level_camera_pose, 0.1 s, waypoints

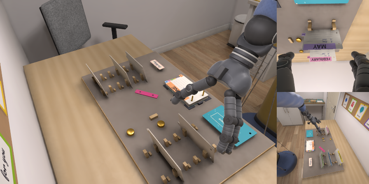R 144 429 358, -51 80 -33, 46 -7 -89, 152, tips 0 -100 172, 15 98 174, -15 98 174. Base. Camera 571, -2 67 75, 100 3 0
R536607339449580467546493411152t500500500i500500500m500500500 B500500500

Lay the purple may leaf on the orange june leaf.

R536609339450580468546493411152t500505503i500496503m500495503
